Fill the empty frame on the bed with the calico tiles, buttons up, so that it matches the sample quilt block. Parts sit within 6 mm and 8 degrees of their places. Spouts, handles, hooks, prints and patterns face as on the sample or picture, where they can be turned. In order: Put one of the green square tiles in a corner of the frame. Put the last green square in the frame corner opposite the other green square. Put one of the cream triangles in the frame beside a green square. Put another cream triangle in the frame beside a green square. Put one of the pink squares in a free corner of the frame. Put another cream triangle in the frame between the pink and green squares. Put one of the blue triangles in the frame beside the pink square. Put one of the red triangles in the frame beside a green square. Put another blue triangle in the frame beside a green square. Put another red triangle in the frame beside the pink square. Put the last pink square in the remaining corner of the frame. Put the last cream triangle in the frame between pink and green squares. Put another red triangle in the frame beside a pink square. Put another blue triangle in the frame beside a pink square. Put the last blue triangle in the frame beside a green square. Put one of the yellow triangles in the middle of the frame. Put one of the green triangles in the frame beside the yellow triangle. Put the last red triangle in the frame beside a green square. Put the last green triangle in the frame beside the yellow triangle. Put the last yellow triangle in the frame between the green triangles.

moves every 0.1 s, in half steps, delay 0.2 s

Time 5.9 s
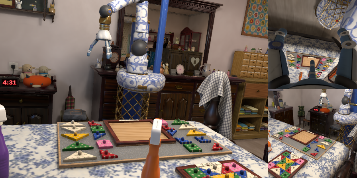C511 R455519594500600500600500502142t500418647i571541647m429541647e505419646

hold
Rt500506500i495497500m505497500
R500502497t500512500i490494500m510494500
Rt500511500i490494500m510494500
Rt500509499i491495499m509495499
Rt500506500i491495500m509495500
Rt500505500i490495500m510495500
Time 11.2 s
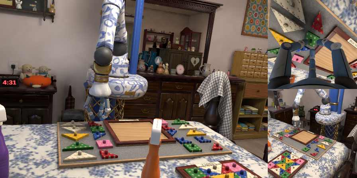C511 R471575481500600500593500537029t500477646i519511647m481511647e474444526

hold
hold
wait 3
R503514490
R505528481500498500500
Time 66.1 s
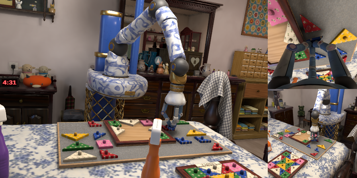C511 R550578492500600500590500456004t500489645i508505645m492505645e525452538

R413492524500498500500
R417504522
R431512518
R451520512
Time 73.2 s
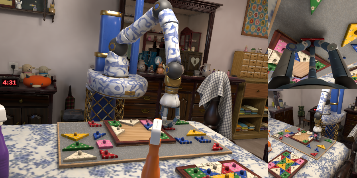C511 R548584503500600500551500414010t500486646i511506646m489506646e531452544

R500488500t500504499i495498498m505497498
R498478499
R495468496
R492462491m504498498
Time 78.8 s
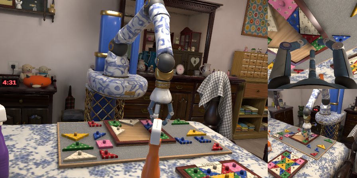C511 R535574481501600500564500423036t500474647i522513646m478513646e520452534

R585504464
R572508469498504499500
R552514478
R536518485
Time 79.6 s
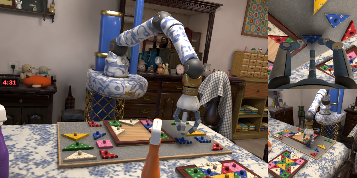C511 R560577470500600500560500420036t500474647i522513646m478513646e532468531

hold
hold
R500500500
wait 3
R497520500t500505500i496497500m504498500
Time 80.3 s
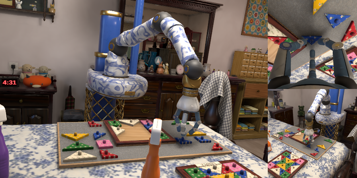C511 R560578470501600500560499420036t500474647i522513646m478513646e532468531

R496538499t500511500i491495500m509495500
R496534499t500512500i490494500m510494500
R498514499
Rt500504499i495497498m505497498
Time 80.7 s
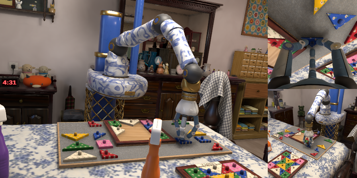C511 R560583470501600500560500420023t500481647i517510647m483510647e532471530

Rt500502500i498499500m502499500
Rt500501500i499499500m501499500
Rt500504498i495497498m504497498
R499490502t500501500i500500501m500500501
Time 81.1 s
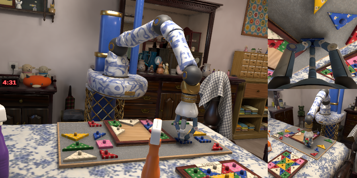C511 R560584470501600500560499420010t500487646i511507646m488507646e532472529

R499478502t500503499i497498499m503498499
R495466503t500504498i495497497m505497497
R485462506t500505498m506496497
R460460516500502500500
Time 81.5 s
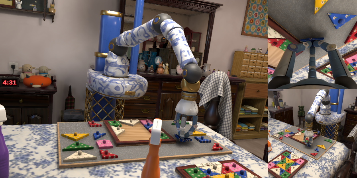C511 R559581470501600500560499420006t500490646i509505646m490506646e532470530

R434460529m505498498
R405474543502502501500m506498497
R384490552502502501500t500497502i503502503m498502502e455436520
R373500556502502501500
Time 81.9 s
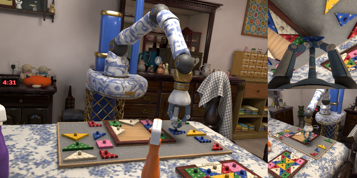C511 R550573475501600499560499420000t500492645i507504644m493504645e527460533

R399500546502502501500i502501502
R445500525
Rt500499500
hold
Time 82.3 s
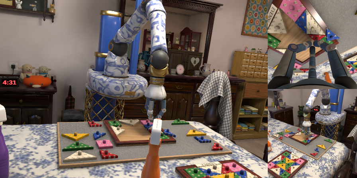C511 R527572485501600500558499419006t500490647i510505647m491506647e517447536

R500500500500500500500
Rt500497500i502502500m497501500
R503500500500504500500t500491500i507504500m492504500
R510500498499510502500t500486500i512507500m488507500
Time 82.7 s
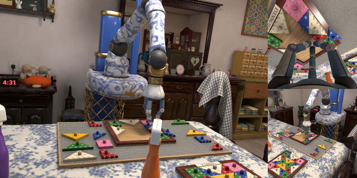C511 R527572485501600500559499419006t500489647i510505647m490506647e516447536

R524500494500520503500t500488500i511506500m489506500
R539502491499534504500
R553504487498550506500
R561506486495556506500m499501500
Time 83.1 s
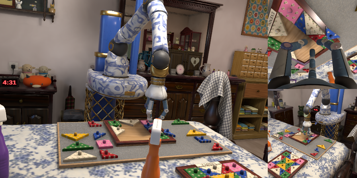C511 R530573484500600500550500413032t500475647i520512647m479512647e518448537

R557504488495552506500
R546504489495542506500
R533502491495530503500
R522502495497520500500
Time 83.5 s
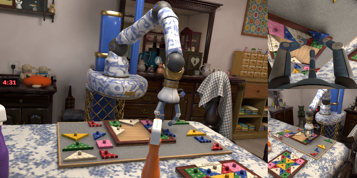C511 R541574481494600498514499401036t500474647i522513647m478513647e530455540

R508502499500510500500
R501504498
hold
R498502499
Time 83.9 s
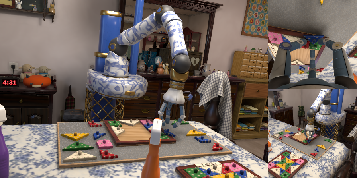C511 R545574480492600498501498400036t500474647i522513647m478513647e535459542

hold
hold
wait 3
R500520497498502496500t500504500i497498500m503498500
R501536493t500509500i492496500m508495500
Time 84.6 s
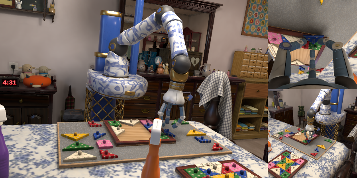C511 R545575480492600498502498400036t500474647i522513647m478513647e535459542

R499530494498502496500t500512500i489494500m510494500
R501514498500500497500i492495500
Rt500504498i495497497m505497497
R500500500t500502500i498499500m502499500
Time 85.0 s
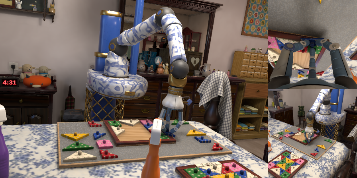C511 R545580479495600497500497400018t500484647i515509647m485509647e535462539

Rt500501500i498499500m501499500
Rt500504499i495497499m505497499
R500488500t500501500i499499500m501500500
R499478502i499499499m501499499
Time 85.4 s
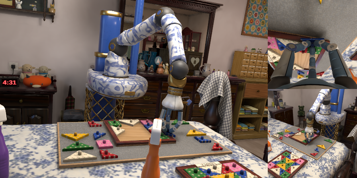C511 R545580479495600497500497400011t500487646i511507646m488507646e534462539

R493468502500498500500t500503499i495498498m504498498
R485464506500494500500t500505498i494497497m506497497
R462468515503486500500
R436476524503478500500
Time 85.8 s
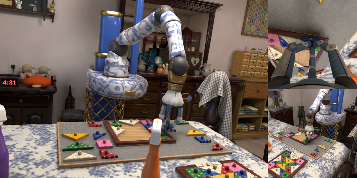C511 R544575480495600497502497400005t500489646i508505645m491505645e533459540

R408488535503466500500
R388496544504460498500e433448493
R381500547504456498500
R379502548504456498500
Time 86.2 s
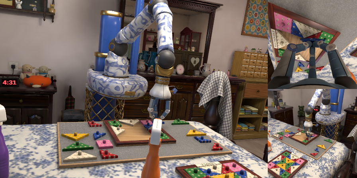C511 R529571486497600497521498402004t500490646i508505645m491505645e525449541

R396506541504462498500
R415512533504468498500
R440524523503476500500
R460532516502486501500
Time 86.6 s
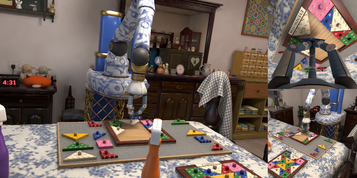C511 R506572495500600499548499412004t500490646i508505645m491505645e508440538

R481524507502494501500
R493512502
R500504500
hold
